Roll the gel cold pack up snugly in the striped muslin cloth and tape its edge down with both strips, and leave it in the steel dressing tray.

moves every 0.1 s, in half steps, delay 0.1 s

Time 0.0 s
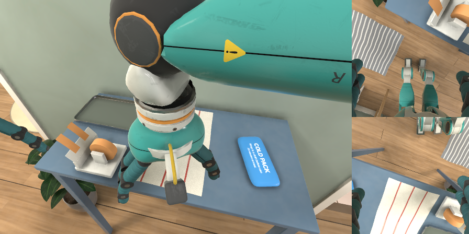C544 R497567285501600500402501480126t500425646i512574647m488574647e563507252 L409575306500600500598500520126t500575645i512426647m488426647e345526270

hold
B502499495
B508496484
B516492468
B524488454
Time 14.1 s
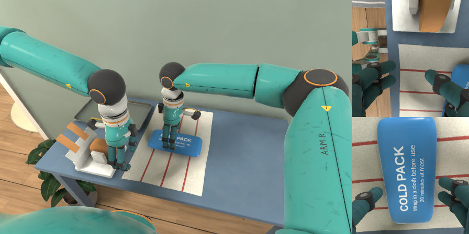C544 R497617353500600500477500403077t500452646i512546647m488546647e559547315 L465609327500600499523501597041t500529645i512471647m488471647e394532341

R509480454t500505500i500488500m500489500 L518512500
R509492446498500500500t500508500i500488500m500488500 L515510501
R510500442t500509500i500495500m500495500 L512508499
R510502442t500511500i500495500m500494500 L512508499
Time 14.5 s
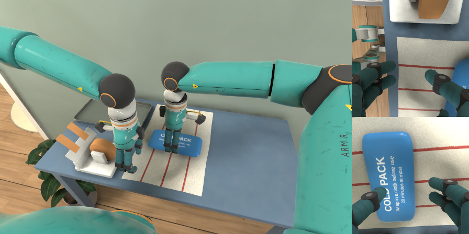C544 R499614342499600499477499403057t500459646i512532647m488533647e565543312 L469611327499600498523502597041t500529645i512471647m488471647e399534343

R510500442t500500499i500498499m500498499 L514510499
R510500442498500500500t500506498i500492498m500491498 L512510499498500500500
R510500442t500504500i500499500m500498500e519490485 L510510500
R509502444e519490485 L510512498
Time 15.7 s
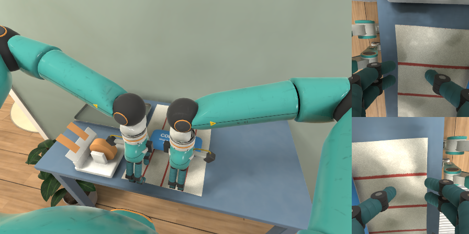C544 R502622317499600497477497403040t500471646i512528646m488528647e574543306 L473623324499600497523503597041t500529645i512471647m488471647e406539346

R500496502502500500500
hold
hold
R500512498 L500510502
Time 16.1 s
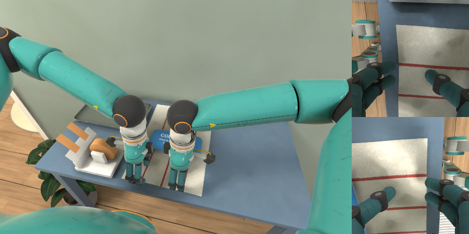C544 R502622317499600497477497403041t500470646i512528646m488528647e574544307 L473623324500600498523502597041t500529645i512471647m488471647e406540346

R499522496 L500522502
R499524496 L500524500
R500520498 L500520500
R500512498 L500512500
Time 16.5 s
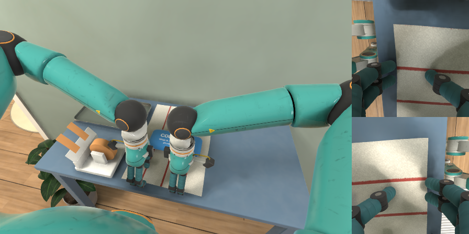C544 R502626317499600497477497403041t500470646i512528646m488528647e574546307 L473627324500600497523503597041t500529645i512471647m488471647e407542347

hold
R500504500
Lt500501501
Rt500504500i500496500m500496500 L498506500t500497501i500504500m500504500
R500504502i500495500m500495500 L499506502t500496501i500505500m500505500
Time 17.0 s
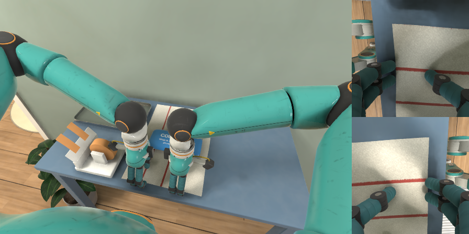C544 R502627317499600498477498403040t500471645i512528646m488528647e574547308 L473627325500600498523502597040t500529645i512472647m488472647e407542347

R501506504t500504500m500495500 L499506504i500505500m500505500
R501506504t500504500i500495500m500495500 L499506504t500495500i500505500m500505500
R501504504t500504500i500495500m500495500 L500506502t500495500i500505500m500505500
R501504504m500495500 L501506504t500495500i500505500m500505500
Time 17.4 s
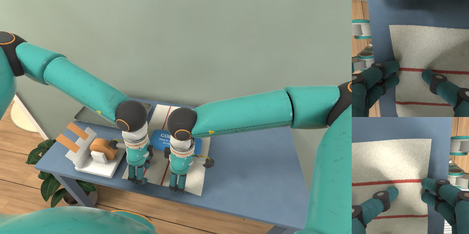C544 R502627318499600498477498403030t500475645i512523646m488522647e574547307 L474627326500600499523501597030t500524645i512478647m488478647e407542347

R501504504t500504501i500495500m500495500 L499506504t500496500i500505500m500505500
R501504504i500496500m500495500 L499506504t500496500i500505500m500505500
R501504506t500504500i500496500m500495500 L499506502t500496501i500505500m500505500
R501506506t500505500i500495500m500495500 L499506502i500505500m500505500
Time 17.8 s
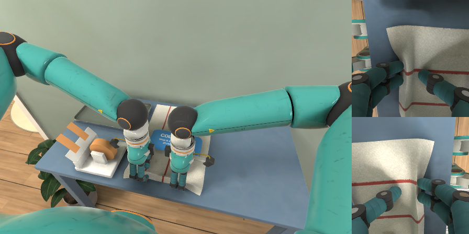C544 R503627319499600498477498403021t500479645i512517646m488516647e574547307 L474627327500600498523502597019t500519645i512483647m488483647e407543347

R501506504t500504500m500495500 L499506504t500496501i500505500m500505500
R501504504t500504501i500495500m500495500 L499506504t500495500i500505500m500505500
R501504504t500504501i500495500m500495500 L499506504t500495500i500505500m500505500
R501506506t500504500i500495500m500495500 L499506504t500495500i500505500m500505500
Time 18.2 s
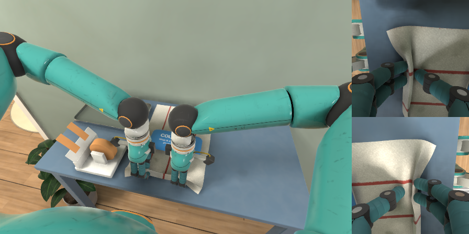C544 R503627320499600498477498403010t500484645i512512646m488511647e574547307 L474627328500600498523502597008t500514645i512489647m488489647e407543347

R501506504t500505500i500495500m500494500 L499506502t500496500i500506500m500505500
R501506504t500504500i500495500m500494500 L499506502t500496501i500506500m500506500
Rt500504500i500495500m500494500 L499506502t500496501i500506500m500506500
Rt500504500i500495500m500494500 L499506502t500496501i500506500m500506500
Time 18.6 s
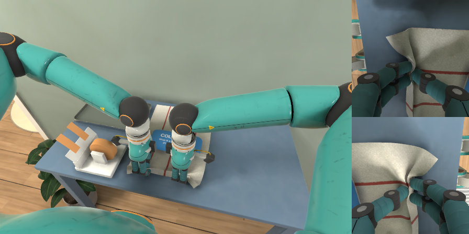C544 R503627322499600498477498403000t500489645i512506647m488505647e574547307 L474627329500600498523502597000t500509645i512495647m488495647e407543347

R500504500t500504500i500495500 Lt500498499i500503499m500503499
Rt500501500i500499500m500498499 Lt500492497i500507497m500507497
R500504502t500506498i500495498m500494497 L499504502t500488494i500510495m500511495
R501490504t500510495i500492496m500490495 L499492504t500487494i500511495m500511495
R501476506t500512495i500490496m500489495 L499478506m500511495
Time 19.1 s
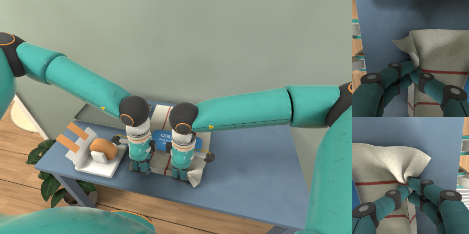C544 R503627322499600498477498403000t500490646i512504647m488503647e574547307 L474627329500600498523502597000t500508646i512497647m488496647e407543347

R504468507m500489495 L502466508
R503468505i500492496 L501468506
R501480504 L499482504
hold
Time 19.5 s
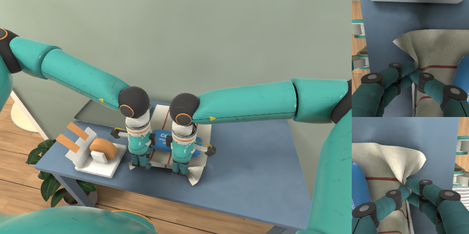C544 R503621323499600498477497403000t500491646i512503647m488502647e574544306 L475621331500600498523502597000t500508646i512498647m488497647e405540346

L500500500
R502500500
hold
hold
hold
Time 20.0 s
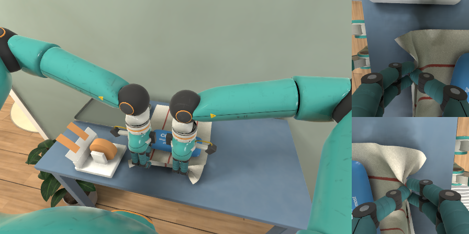C544 R504620323499600497477497403000t500491646i512503646m488502647e574544306 L475620331500600497523503597000t500508646i512498647m488497647e405539346

R503490514 L501490514
R509476529 L505476530
R514468548 L512468549e501482496
R516468564e492486502 L515470562
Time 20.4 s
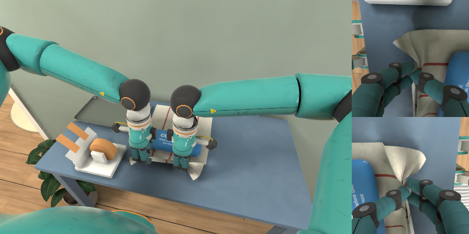C544 R504617326499600497477497403000t500491646i512503646m488502647e575543306 L475617334500600497523503597000t500508646i512498647m488497647e405539346

R520480573e489490505 L518482574
R519498576 L517496578
R516516566 L515514568
R515530552 L513530552
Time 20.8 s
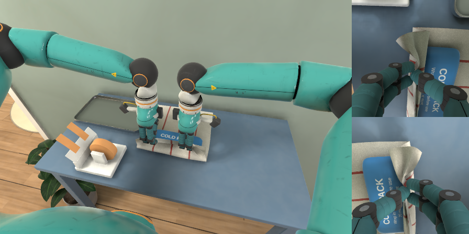C544 R508613342499600497477497403000t500491646i512503646m488502647e573541307 L479613349500600497523503597000t500508646i512498647m488497647e407538346

R511530538 L510532539
R509526527 L507528527
R505518513 L501516514
hold
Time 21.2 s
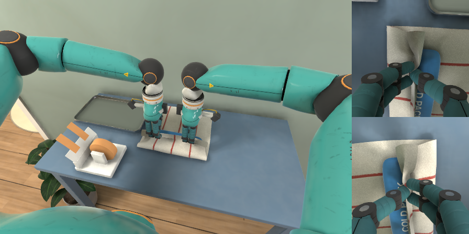C544 R510618351499600497477497403000t500491646i512503646m488502647e570546309 L481619358499600497523503597000t500508646i512498647m488497647e411543347

R500502500
hold
hold
hold
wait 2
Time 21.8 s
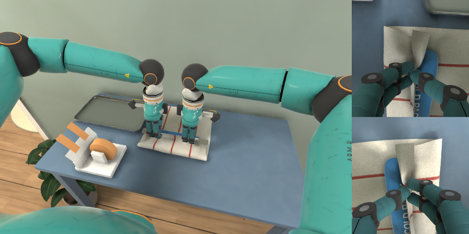C544 R510619351499600497477497403000t500491646i512503646m488502647e570546310 L481619359500600497523503597000t500508646i512498647m488497647e411543347

R502502500t500508496i500496497m500494496 L500502500t500491496i500506497m500506497
R502502501t500496499i500509500m500508499 L500504502t500504499i500492499m500493499
R502504501t500483500i500522501m500521500 Lt500517500i500479500m500479500
R500504502t500479501i500524501m500525500 L500504500t500521500i500478500m500478500
R499502502m500520500 L502502501t500517500i500480500m500481500
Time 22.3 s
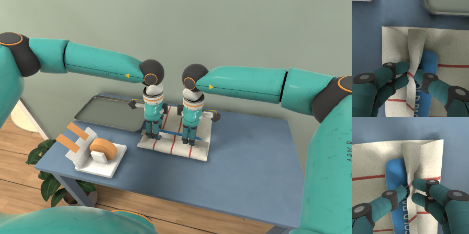C544 R511620352499600497477497403016t500482645i512515647m488514647e570547310 L481620359499600497523503597014t500517646i512486647m488486647e411543347

R499502502 L502502501i500489500
R500502502 L500502502
R500502502 L500502502
R500502502 L500502502
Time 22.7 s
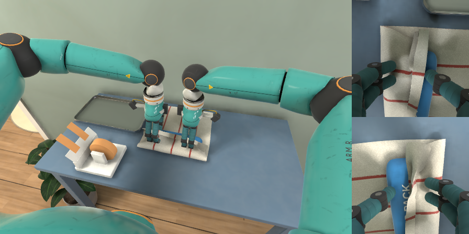C544 R511620352499600497477497403041t500470646i512528647m488528646e570547310 L481620360499600497523503597041t500529645i512472647m488472647e411543347

R500502502 L501502504
R501502506 L501502506
R502502510 L502502510
R505502521 L505502521
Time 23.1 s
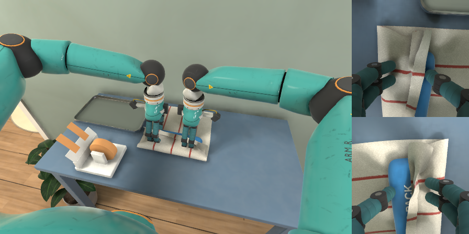C544 R511620353499600497477497403041t500470646i512528647m488529646e570547310 L482621361500600497523503597041t500530645i512472647m488471647e411544348

R508502531 L508500531
R509502537 L509500535
R509500537 L511502536
R509502537 L509502537
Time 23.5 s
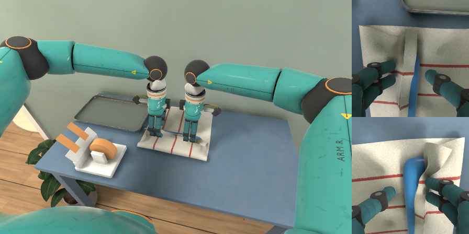C544 R512621360499600497477497403042t500470646i512528647m488529646e567549311 L483621368500600497523503597041t500530645i512472647m488471647e414545348

R511502536 L509502537
R509504535 L509504537
R509504535 L509506537
R509504537 L509506537i500501499
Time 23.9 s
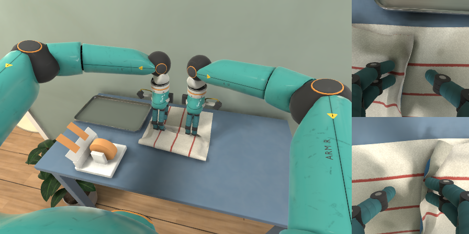C544 R514621368499600497477497403042t500470646i512528647m488529646e564551314 L485621376500600497523503597042t500530645i512470647m488471647e418548348

R510504541 L510508541i500503499
R512502551 L512506551
R515498562 L513504563i500503500
R517496568 L517500568
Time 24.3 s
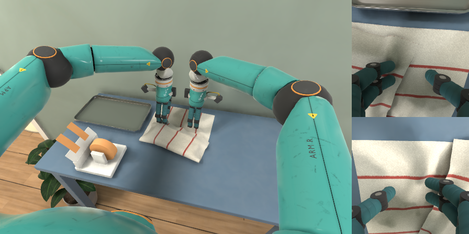C544 R517622378499600497477496403042t500470646i512528647m488529646e557553316 L488622386499600497523504597041t500530645i512471646m488471647e425551348

R516500564501500498500 L518502564i500500501
R513504552 L513506552
R510506539 L510506541i500499500
R506504523 L506504523
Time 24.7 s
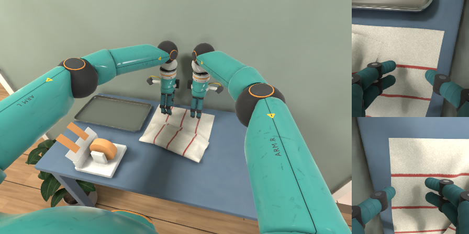C544 R520622391499600497477496403042t500470646i512528647m488529646e541558321 L491622399500600496523504597041t500530645i512472647m488471647e440557345

hold
hold
hold
R498486492
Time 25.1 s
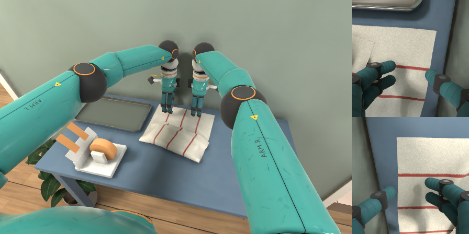C544 R520622393499600497477497403042t500470646i512528647m488529646e533560321 L491623400500600497524503597041t500530645i512471646m488471647e446559343

R495470481
R493454465
R487452448
R483464430
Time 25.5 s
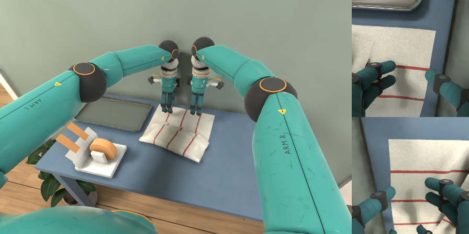C544 R519615387500600498477498403042t500470646i512528647m488529646e545554320 L491623400500600497523503597041t500530645i512471646m488471647e445558343

R478482417
R475494407
R474498401499500502500e560474469
R475500397
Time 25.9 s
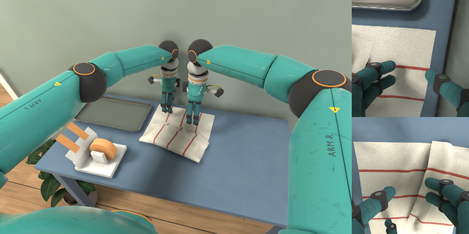C544 R514611368500600498477498403042t500470646i512528647m488529646e562546314 L491623400500600497523503597041t500530645i512471646m488471647e445559343

R475500397
R474502403
R477504415
R482512436
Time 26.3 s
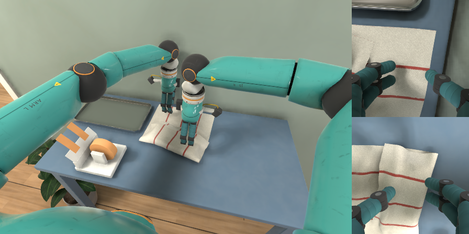C544 R509612346500600498477498403042t500470646i512528647m488529646e571542308 L491623400500600497523503597041t500530645i512471646m488471647e445559343

R488524458
R494534475
R496538484
R499532496
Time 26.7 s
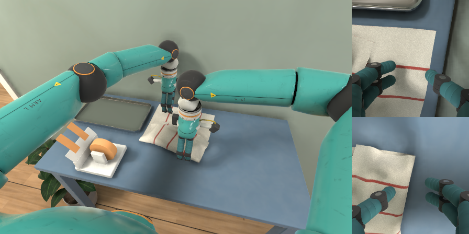C544 R507617338500600498477498403042t500470646i512528647m488529646e574543307 L491623400500600497523503597041t500530645i512471646m488471647e445559343

R501520506
R503510512
R503506514
R504504517
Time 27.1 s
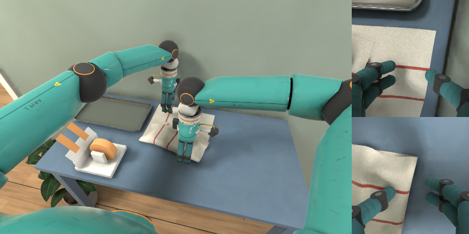C544 R507621339499600498477497403041t500471646i512528647m488529646e573546308 L491623400500600497523503597041t500530645i512471646m488471647e445559343

R505504521t500499500
R506504523
R508504525t500497500
R508504525e493498504
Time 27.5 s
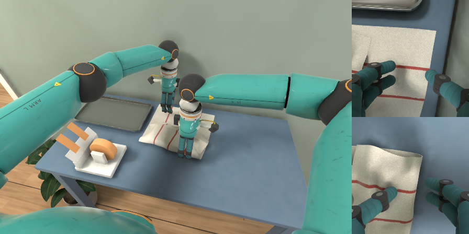C544 R508621344499600498477498403039t500473645i512528647m488529646e572547308 L491623400500600497523503597041t500530645i512471646m488471647e445559343

R506504523t500496501
R504504516
Rt500496501
Rt500495501
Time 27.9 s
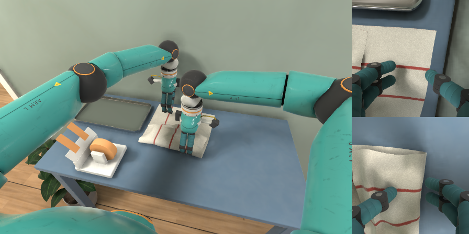C544 R509621347499600498477498403039t500472645i512528647m488529646e571547309 L491623400500600497523503597041t500530645i512471646m488471647e446558343

hold
Rt500494501
Rt500495502
Rt500495502
hold
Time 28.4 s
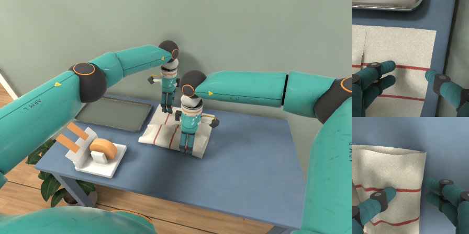C544 R509621347499600498477498403041t500471645i512528647m488529646e571547309 L491623400500600497523503597041t500530645i512471646m488471647e446559343

R502504501
Rt500495501
hold
hold
hold
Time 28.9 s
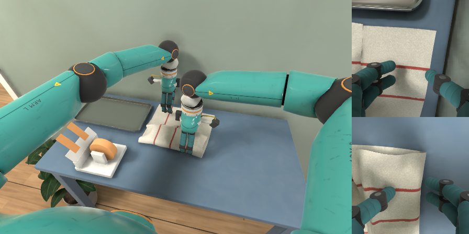C544 R509621347499600498477498403042t500470646i512528647m488529646e571547309 L491623400500600497523503597041t500530645i512471646m488471647e446558343

hold
R500488502
R501472504t500497501 L502500500
R504464517498502500500t500501500
R511470534t500503499 L504500499500502500500
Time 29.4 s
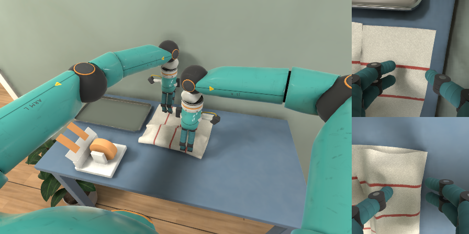C544 R510617348499600498477497403045t500466647i512528647m488529646e571545309 L491623400500600497523503597041t500530645i512471646m488471647e446558343

R519484561500504500500t500503499 L504502499500504500500
R525494586 L504502499
R528500596500504500500 L502500500500502500500
R528502596t500501500 L502500500
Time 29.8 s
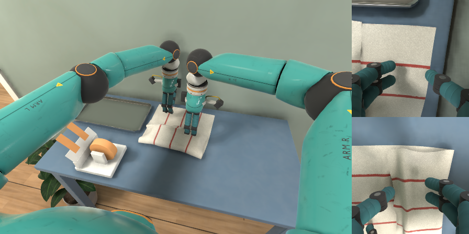C544 R514614364499600497474497403042t500469646i512528647m488529646e567546311 L492623400500600497525503597041t500530645i512471646m488471647e447559343

R527508584501502498500 L502500500500502500500
R522514573501502498500 L504500499500504500500
R519524561502502500500
R517532551 L502500500
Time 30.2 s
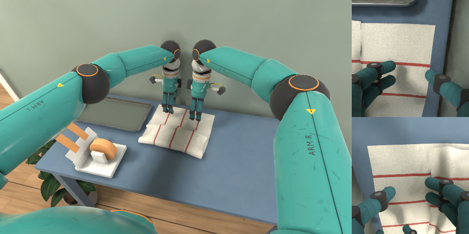C544 R519616382499600496472496404041t500470646i512528647m488529646e555551317 L493623400499600497527503596041t500530645i512471646m488471647e447559343

R512532540 L501500498500502500500
R508526531
R504514517 L502500500
R501506506
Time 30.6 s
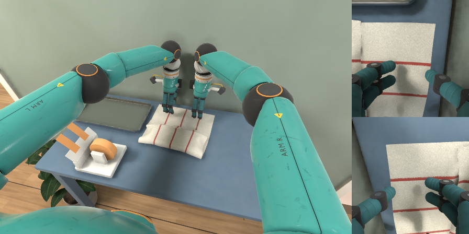C544 R521622390499600497472496404041t500470646i512528647m488529646e544557320 L493623400499600497528503596041t500530645i512471646m488471647e447559343

hold
hold
R501510504 L499512502
R503522505 L499522504
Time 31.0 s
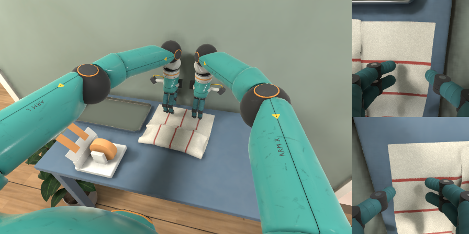C544 R521623390499600497472497404041t500470646i512528647m488529646e543558320 L493623400499600497528503596041t500530645i512471646m488471647e448559342

R501526504 L500526502
R502520501 L500522500
R500512500 L500512500
L500512498t500501501
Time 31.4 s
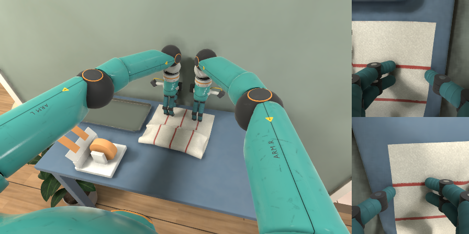C544 R522627391499600498472497404041t500470645i512528647m488529646e541560320 L493626400500600498528502596040t500529645i512471646m488471647e450562341

hold
hold
Rt500505500i500494500m500496500 L500508498t500497501i500505500m500505500
R500506500 L499506496t500496501
R500506498m500496500 L499506494m500505500
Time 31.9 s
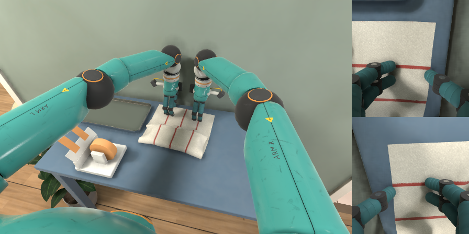C544 R522627391499600498472498404040t500471645i512528647m488528646e541561320 L493626400500600499528501596039t500528645i512472646m488472647e450562341

R499506494t500505500i500494500m500496500 L498506492t500495500i500504500m500505500
R498506492t500505500i500494500m500496500 L498506492t500494500i500504500m500505500
R498506492t500505500i500494500m500496500 L496506493t500494500i500504500m500505500
R499506494t500505500i500494500m500496501 L496504493t500494500i500504500m500505500
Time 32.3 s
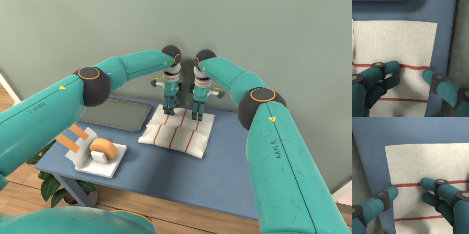C544 R522627390499600498472498404030t500475646i512521647m488523646e543560320 L493626400500600498528502596030t500525646i512478646m488479647e447561343

R499506494t500505500i500494500m500496501 L496506493t500494500i500504500m500505500
R498506492t500505500i500494500m500495500 L498506492t500494500i500504500m500505500
R499506494t500505500i500494500m500494500 L498504490t500494500i500504500m500505500
R499506494t500505500i500494500m500494500 L498504490t500494500i500504500m500505500
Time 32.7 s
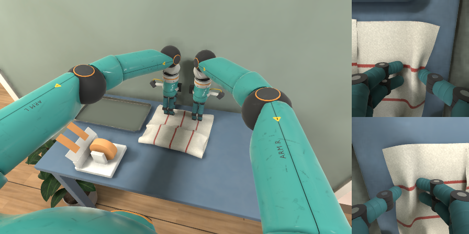C544 R521627389499600498472498404020t500480646i512515647m488518647e545560320 L493626399500600498528502596019t500519646i512482646m488484647e445560344

R498506492t500505500i500494500m500494500 L496504493t500494500i500504500m500505500
R499506494t500505500i500494500m500494500 L497504495t500494500i500504500m500505500
R499506494t500506500i500494500m500494500 L499504494t500494500i500504500m500505500
R499506494t500506500i500494500m500494500 L499504494t500494500i500504500m500505500
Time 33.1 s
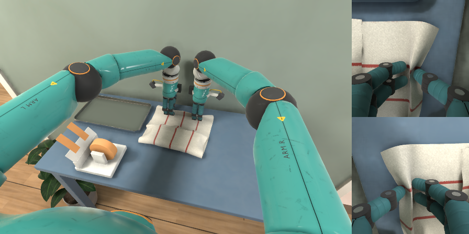C544 R521627388499600498472498404009t500485646i512510647m488512647e547559320 L492626397499600498528502596007t500512646i512487646m488490647e442559345

R499506494t500506500i500494500m500494500 L496504493t500494500i500504500m500505500
R499506496t500506500i500494500m500494500 Lt500494500i500505500m500505500
R499506496t500506500m500494500 L499504496t500494499i500505500m500506499
Rt500507499i500498499 Li500505500m500506499
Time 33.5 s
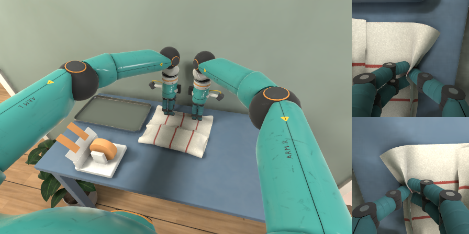C544 R520627387499600498472497404000t500491646i512504647m488506647e548559319 L492626396499600498528502596000t500507646i512491647m488494647e440558345

Rt500505498i500495498m500495498 Lt500497499i500506500
Rt500510495i500491496m500492496 Li500507500m500503499
R501504498t500514493i500488494m500489494 L498502499t500496498i500503498m500504498
R499492496t500515493m500488494 L497490497t500491496i500506497m500508497
